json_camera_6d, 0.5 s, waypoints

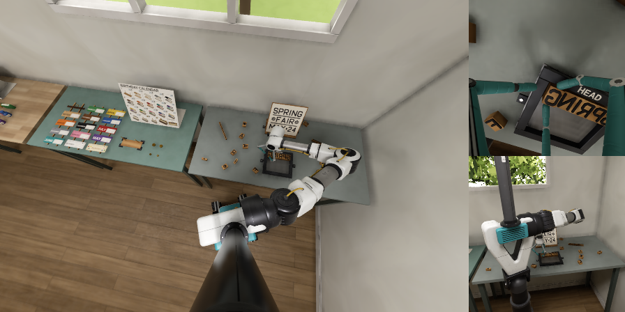R 258 -7 1199, 1 43 90, 96 24 -12, 44, tips 0 -28 172, 26 13 172, -26 13 173. Base. Camera 1123, 0 -36 -93
{"arm": {"position": [0.258, -0.007, 1.199], "rotation": [0.263, -0.873, 0.411, 0.965, 0.235, -0.117], "gripper": 0.044, "thumb": [0.000, -0.028, 0.172], "index": [0.026, 0.013, 0.172], "middle": [-0.026, 0.013, 0.173]}, "base": [0.000, 0.000, 0.000]}

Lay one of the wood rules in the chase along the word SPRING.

{"arm": {"position": [0.270, -0.023, 1.167], "rotation": [0.264, -0.874, 0.408, 0.965, 0.237, -0.116], "gripper": 0.044, "thumb": [0.000, -0.028, 0.170], "index": [0.027, 0.016, 0.173], "middle": [-0.024, 0.014, 0.170]}, "base": [0.000, -0.001, 0.000]}
